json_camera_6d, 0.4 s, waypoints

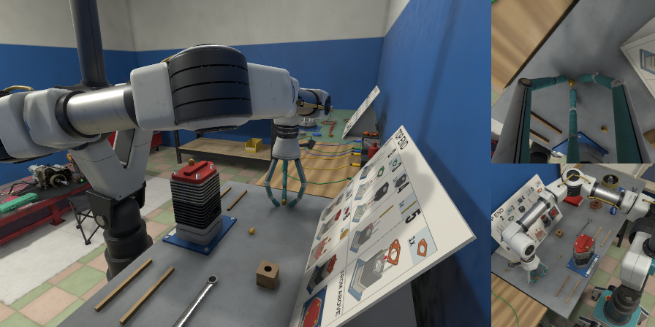R 116 114 750, 2 93 36, -14 36 -92, 29, tips 0 -20 199, 18 10 199, -18 11 200. Camera 392, -2 -93 -36
{"arm": {"position": [0.116, 0.114, 0.750], "rotation": [0.990, 0.033, -0.134, -0.136, 0.361, -0.923], "gripper": 0.029, "thumb": [0.000, -0.020, 0.199], "index": [0.018, 0.010, 0.199], "middle": [-0.018, 0.011, 0.200]}}

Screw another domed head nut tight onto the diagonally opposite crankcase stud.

{"arm": {"position": [0.116, 0.114, 0.752], "rotation": [0.941, 0.106, -0.322, -0.338, 0.348, -0.874], "gripper": 0.024, "thumb": [0.000, -0.016, 0.199], "index": [0.014, 0.008, 0.199], "middle": [-0.014, 0.008, 0.200]}}
